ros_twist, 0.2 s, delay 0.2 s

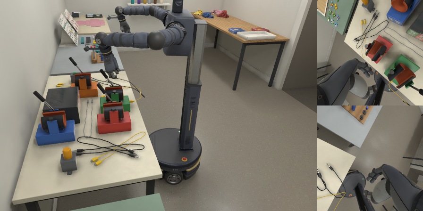R 440 -374 1132, -24 63 -74, -14 -78 -62, 28, tips 15 25 124, 24 68 125, 6 68 126, -10 40 66, -21 39 60. L 443 368 1131, -23 -63 -74, 14 -78 62, 30, tips 15 -24 124, 23 -69 125, 6 -69 125, -10 -40 66, -21 -39 60. Base. Camera 237 1690 1711, -4 -85 -52, -100 3 4

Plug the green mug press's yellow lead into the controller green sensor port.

right_twist: {linear: {x: 0.000, y: 0.000, z: 0.000}, angular: {x: 0.00, y: 0.00, z: 0.00}}
right_gripper: {position: 0.028}
right_thumb: {thumb_x: 0.000, thumb_y: 0.000, thumb_z: 0.000}
right_index: {index_x: 0.000, index_y: 0.000, index_z: 0.000}
right_middle: {middle_x: 0.000, middle_y: 0.000, middle_z: 0.000}
right_ring: {ring_x: 0.000, ring_y: 0.000, ring_z: 0.000}
right_little: {little_x: 0.000, little_y: 0.000, little_z: 0.000}
left_twist: {linear: {x: 0.000, y: 0.000, z: 0.000}, angular: {x: 0.00, y: 0.00, z: 0.00}}
left_gripper: {position: 0.030}
left_thumb: {thumb_x: 0.000, thumb_y: 0.000, thumb_z: 0.000}
left_index: {index_x: 0.000, index_y: 0.000, index_z: 0.000}
left_middle: {middle_x: 0.000, middle_y: 0.000, middle_z: 0.000}
left_ring: {ring_x: 0.000, ring_y: 0.000, ring_z: 0.000}
left_little: {little_x: 0.000, little_y: 0.000, little_z: 0.000}
cmd_vel: {linear: {x: 0.000, y: 0.000}, angular: {z: -0.54}}
